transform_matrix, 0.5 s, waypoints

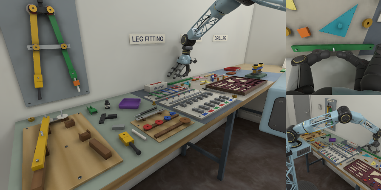R 797 -480 39, 10 6 -99, 11 99 7, 16, tips 0 -21 158, 30 125 157, 0 18 160, -30 124 157. Camera 140 532 297, 71 -63 -33, -67 -74 -4
matrix: -0.989 0.112 0.100 0.797 0.119 0.991 0.063 -0.480 -0.092 0.074 -0.993 0.039; gripper: 0.016; thumb: 0.000 -0.021 0.158; index: 0.030 0.125 0.157; middle: 0.000 0.018 0.160; ring: -0.030 0.124 0.157

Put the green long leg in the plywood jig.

matrix: -0.989 0.112 0.101 0.799 0.118 0.991 0.062 -0.478 -0.093 0.073 -0.993 0.017; index: 0.030 0.126 0.156
